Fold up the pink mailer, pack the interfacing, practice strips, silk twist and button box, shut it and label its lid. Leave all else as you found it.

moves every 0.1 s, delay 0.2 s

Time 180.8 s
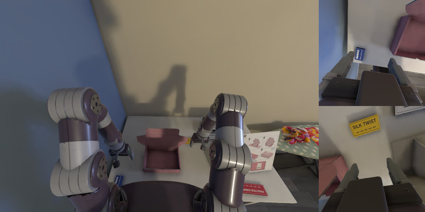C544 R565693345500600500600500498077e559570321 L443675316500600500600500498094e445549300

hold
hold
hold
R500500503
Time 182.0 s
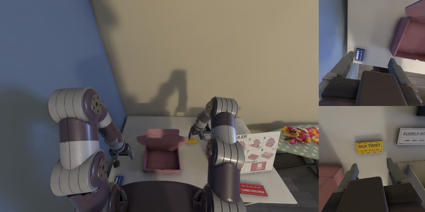C544 R567696363500600499597500524077e558580326 L443675316500600500600500498094e445549299

R519501517501464500500
R524501512501464499500
R526501507501465499500
R526500505501465499500
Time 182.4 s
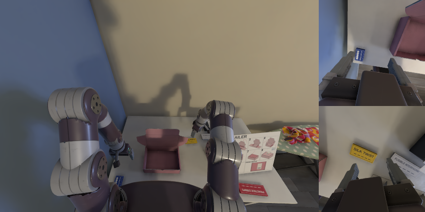C544 R573697372499600499572501569077e561587328 L443675316500600500600500498094e445549299

R527501503501465500500
R528502503501466500500
R529505503500474499500
R529506503500484499500
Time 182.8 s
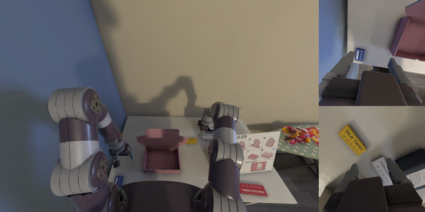C544 R584698375499600500528500596077e568591328 L443675316500600500600500498094e445549299

R519504502501493499500
R507500501
hold
R499498499500500500500
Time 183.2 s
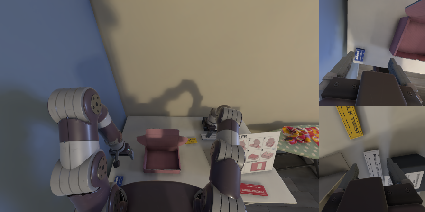C544 R595700376500600500501500600077e573597328 L443675316500600500600500498094e445549299

hold
hold
hold
hold
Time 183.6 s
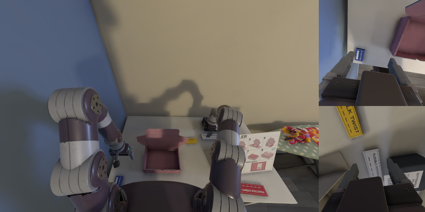C544 R595700376500600500501500600077e574597328 L443675316500600500600500498094e445549299

R499512498
R499526498500499499500
R500534498
R500533499
R500528499
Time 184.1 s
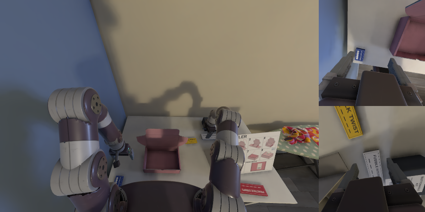C544 R595705376500600500501500600077e574602329 L443675316500600500600500498094e445549299

R500521499501500500500
R499511499
R499503499
hold
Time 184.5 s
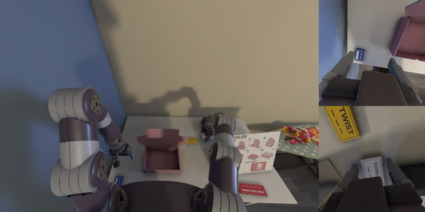C544 R595718376500600499500501600077e574612330 L443675316500600500600500498094e445549299

R500499499500500500472
hold
hold
hold
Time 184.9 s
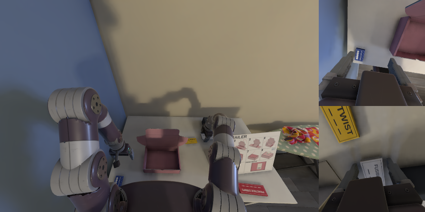C544 R595719376500600500500500600072e575613330 L443675316500600500600500498094e445549299

R499497499
R498492498500500500493
R496486495500500500504
R488481489
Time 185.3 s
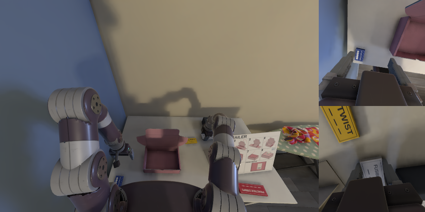C544 R595718376500600500500500600053e574613330 L443675316500600500600500498094e445549299

R482479485
R486485488
R494493494
hold
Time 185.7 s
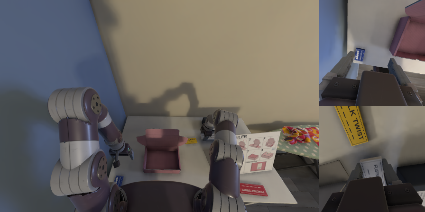C544 R590711372500600501500499600053e573603329 L443675316500600500600500498094e445549299

hold
hold
R499499499
hold
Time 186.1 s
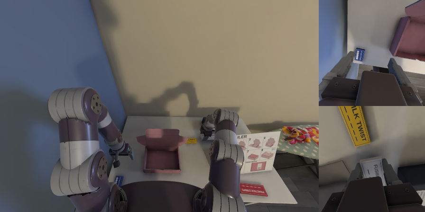C544 R589711371500600500500500600053e572600329 L443675316500600500600500498094e445549299

R498499500
hold
hold
hold
R481495502
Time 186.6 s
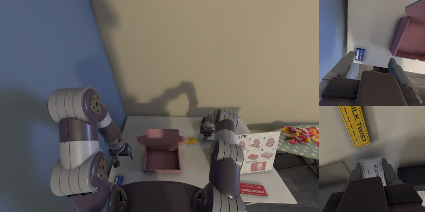C544 R589711372500600500500500600053e572601329 L443675316500600500600500498094e445549299

R462491504501502500500
R457490503501513500500
R463490502500526500500
R472492500500534501500
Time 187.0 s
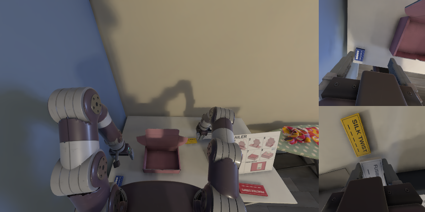C544 R579709373500600501503499600053e567598330 L443675316500600500600500498094e445549299

R481494497500537501500
R487495494500538501500
R490494492500538501500
R492494489500537501500
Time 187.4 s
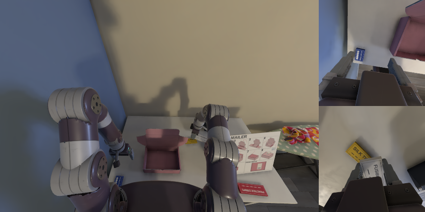C544 R569706373501600501551499586053e559594331 L443675316500600500600500498094e445549299

R494494487500537501500
R496494485500538501500
R498494482500538500500
R500492474499535500500
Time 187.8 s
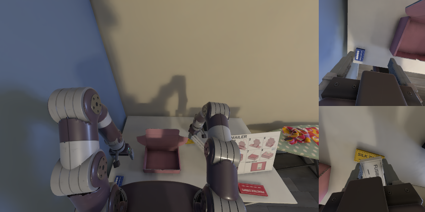C544 R566704369500600501588499547053e558589330 L443675316500600500600500498094e445549299

R501489465499530501500
R502486453500518501500
R502484442499508500500e506468483 Le500500499
R498484438499506500500
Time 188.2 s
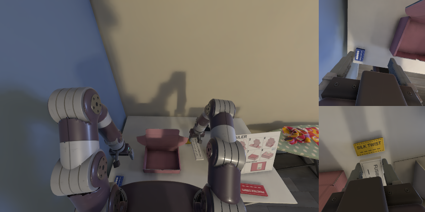C544 R566700357500600501600500501053e558582326 L443675316500600500600500498094e445549299

R494486440499511500500
R488489450499522500500
R482492462499532501500
R474495476499537501500
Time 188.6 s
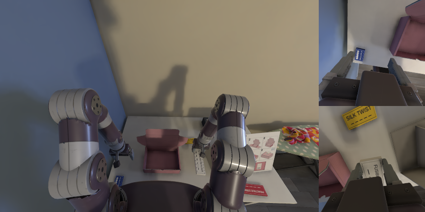C544 R564695333500600502599500486053e559570318 L443675316500600500600500498094e445550299

R468497486499538500500
R464497494500537501500
R463497499500537501500
R463497501500538502500
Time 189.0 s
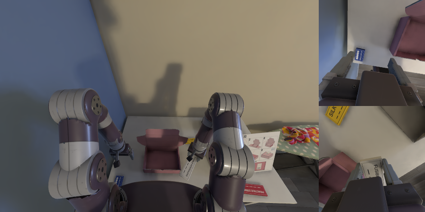C544 R552694323501600500578499437053e552567316 L443675316500600500600500498094e445550299

R462497502500538502500
R462497503501537501500
R460499503500536501500
R455508503500527502500
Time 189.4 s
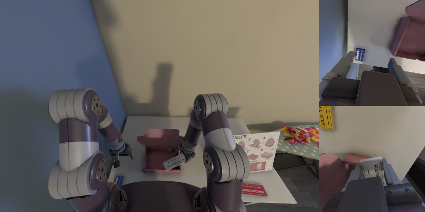C544 R537693324501600500533500406053e539566315 L443675316500600500600500498094e445550299

R453519503500516502500
R468529503501507501500
R486535503
R498537502
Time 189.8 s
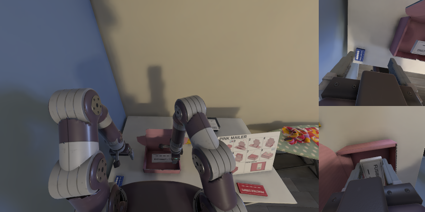C544 R520699325501600500499500400053e523571316 L443675316500600500600500498094e446550299

R501535500
R501529500
R500519501
R500510501
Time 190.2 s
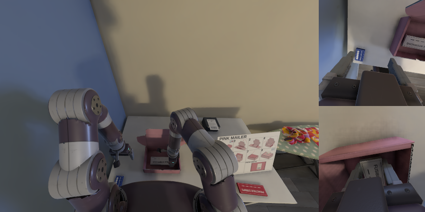C544 R518714325501600500498500400053e520586317 L443675316500600500600500498094e445550299

hold
R500500499500500500517
R500500499
hold
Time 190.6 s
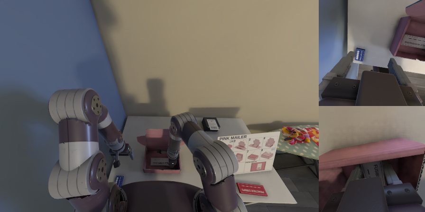C544 R518718325500600501498501400054e521592316 L443675316500600500600500498094e445550299

hold
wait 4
R502500499
hold
hold
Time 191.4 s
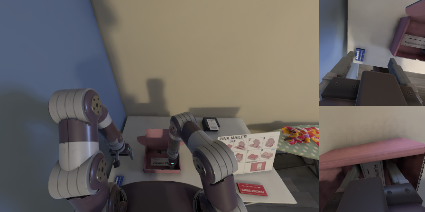C544 R518719325500600500498500400070e521592316 L443675316500600500600500498094e445550299

R501499500
hold
hold
R500486499
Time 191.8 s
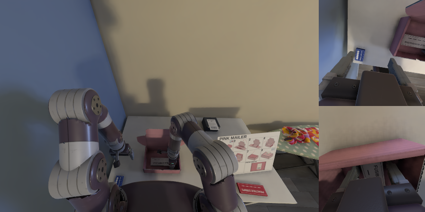C544 R519719325500600500498500400070e521592316 L443675316500600500600500498094e445550299

R500466499
R505451496500501500500
R512447492500502500500
R526456485
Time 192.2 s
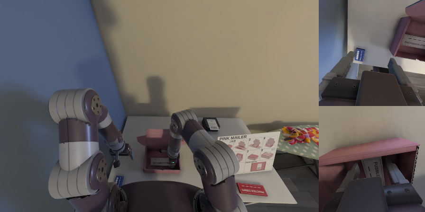C544 R519715325500600500498500400070e521585316 L443675316500600500600500498094e445550299

R541471476
R552486471499501500500
R555495469
R556500468500501499500
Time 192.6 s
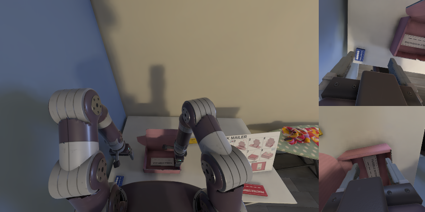C544 R529694320500600501497501400070e531568309 L444675316500600499600500498094e446550299

R556501468500502498514
R555500468
R555500469
R556501471499501498500
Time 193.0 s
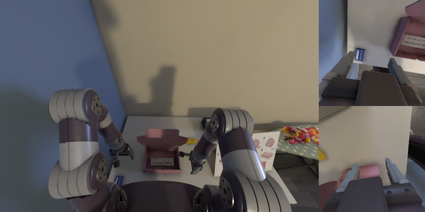C544 R551693308499600501495501400072e550567296 L443675316500600500600500498094e445550299

R557501473499502498500
R558501477
R560501482499501499500
R561501486499502499500
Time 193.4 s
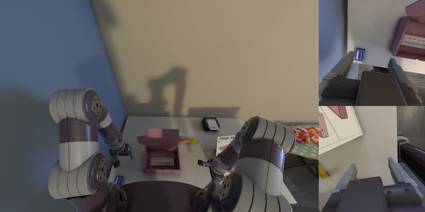C544 R575693296499600502493502400084e567567286 L443675316500600500600500498094e445550299

R561501489e560501503 Le500500499
R561502491499501498500
R561503491499501498500
R561502490
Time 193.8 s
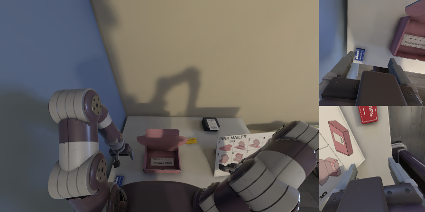C544 R600692290499600501491501400084e589567283 L443676316500600500600500498094e445551299

R561500490500501499500
R560501491500501499500
R559504492
R548512494
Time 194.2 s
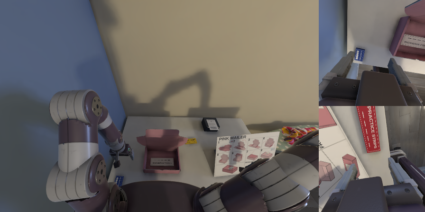C544 R625694287499600501490501400084e602571278 L443676316500600500600500498094e445551299

R530521496
R515519498
R505508499
R500501499
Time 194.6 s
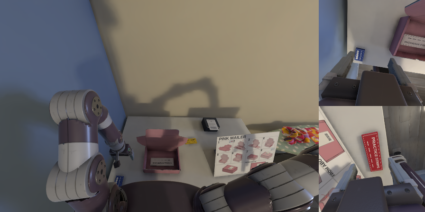C544 R644699284499600501490501401084e611582275 L443676316500600500600500498094e444551299

hold
hold
hold
hold
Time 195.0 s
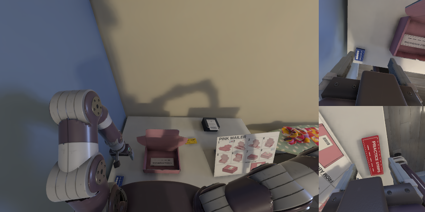C544 R646702284500600501489501401084e612584275 L443676316500600500600500498094e445551299

R498498500
R498498500
hold
hold
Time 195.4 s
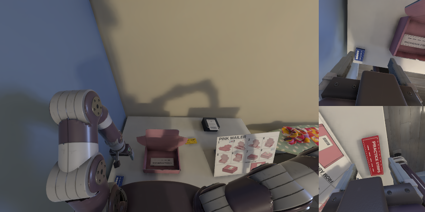C544 R646702284500600501489501401084e612584275 L443676316500600500600500498094e445551299

R491511498
R484523497
R484531497499501499500
R490533498
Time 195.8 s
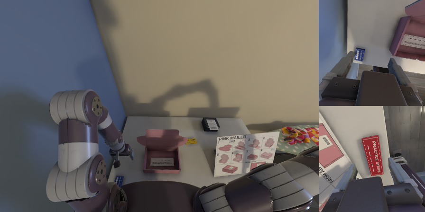C544 R645703284500600501489501401084e612585275 L443676316500600500600500498094e445551299

R495530499
R498522499
R499511499
hold
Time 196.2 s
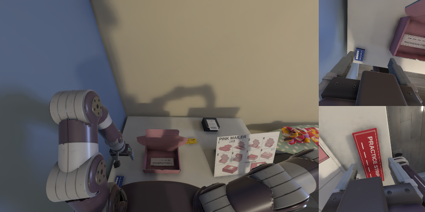C544 R640717283500600500489500401084e615595277 L443676316500600500600500498094e445551299

hold
R499499500500500500464
R499499500
hold
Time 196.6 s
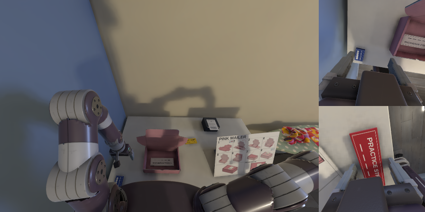C544 R640720283500600500489500401084e615597277 L443676316500600500600500498094e445551299

hold
R499497499
R499491499500500500493
R499483499500500500504
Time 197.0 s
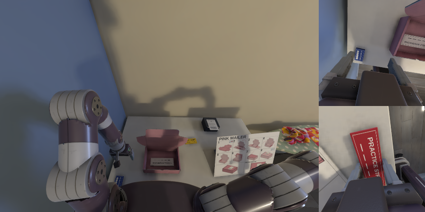C544 R640720283500600500489500401054e615597277 L443676316500600500600500498094e445551299

R500470500
R499457500
R499449500
R498449499
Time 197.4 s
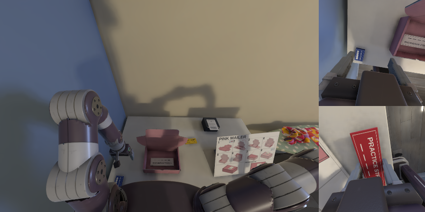C544 R640713283501600500489500401054e613591277 L443676316500600500600500498094e444551299

R499466499
R499487499
hold
hold
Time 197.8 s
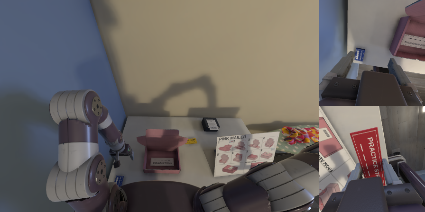C544 R640695283501600500489500401054e608576275 L443676316500600500600500498094e445551299

R489484503
R476471506501499500500
R459475511
R446487515500499500500
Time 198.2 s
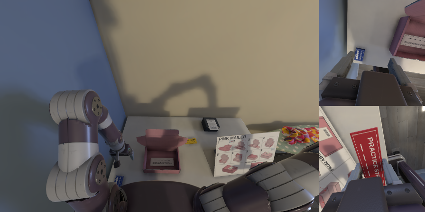C544 R638693284500600500488500401054e605574275 L443676316500600500600500498094e444551299

R440495517
R438499517500498501500
R438500517
R438499517
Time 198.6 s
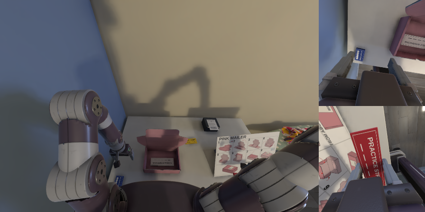C544 R619686290502600500490500401054e594564280 L443676316500600500600500498094e445551299

R438499517500499501500
R438500517
R437500517501499501500
R436501517501499501500e457499519
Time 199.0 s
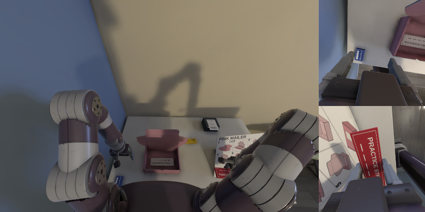C544 R594686298501600499492499400054e582560289 L443676316500600500600500498094e445551299

R436502515500499501500e454501516 Le500500501
R437502515e453502514
R438499517500498500500e451501510
R438499517e450502504 Le500499502
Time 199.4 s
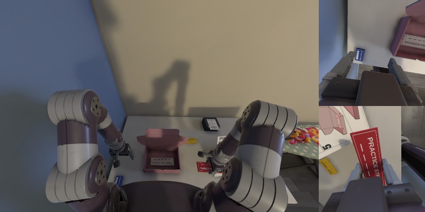C544 R569685306500600500493500400054e563559295 L443675316500600500600500498094e445550298

R438499517e453502504
R436500516501499502500e456503509
R437502515e459504508
R438501516500499502500e461506505
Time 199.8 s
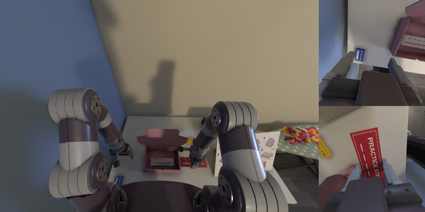C544 R545685314502600500494500400054e543560298 L443675316500600500600500498094e445550299

R439501516500499502500e463508503
R439505516500499502500e463513506
R448521514500499502500e466525512 Le500500501
R459537511
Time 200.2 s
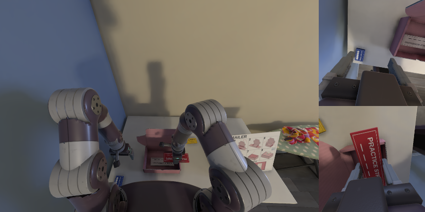C544 R519685321502600500496500400054e526562300 L443675316500600500600500498094e445550299

R476548506500499501500
R491550502
R499543499
R501533499
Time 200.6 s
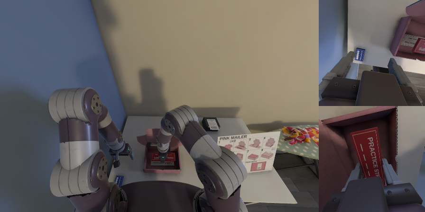C544 R503699326502600499497499400054e513576307 L444675316500600500600500498094e446550299

R501522498
R501512499501500501500
R500505499
R500501499500500500517
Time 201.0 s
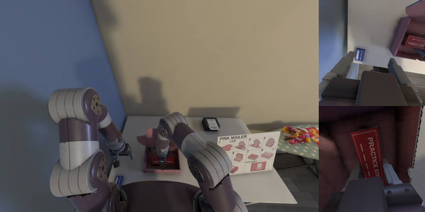C544 R502714326501600499498499400054e510589312 L443675316500600500600500498094e445550299

hold
hold
hold
hold
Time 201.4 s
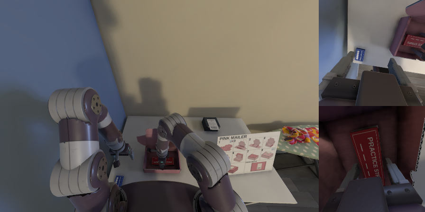C544 R502715326501600499498499400071e509590312 L443675316500600500600500498094e445550299

hold
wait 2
R502499499
hold
hold
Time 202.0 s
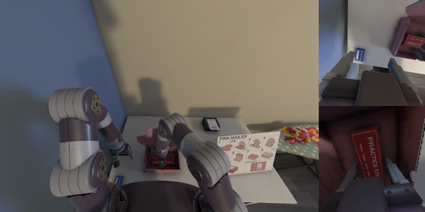C544 R502715326501600499498499400071e509590312 L443675316500600500600500498094e445550299

hold
R503480499501499500500
R507460499
R516449499500499500500
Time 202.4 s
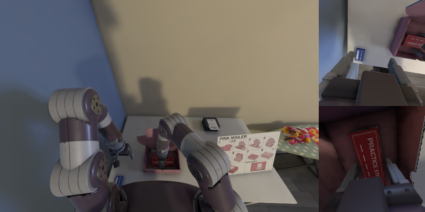C544 R502715326501600499498499400071e510590312 L443675316500600500600500498094e445550299

R527449498500498500500
R542459499500498500500
R554474499499498500504
R561484499
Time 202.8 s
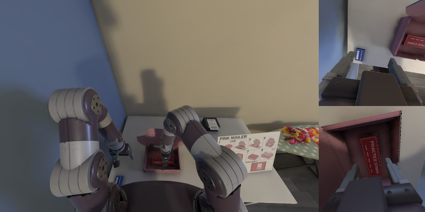C544 R509697326500600501500501400071e518573306 L444675316500600500600500498094e446550299

R563489498500499499500
R564490499
R564491501500498498500
R563492508
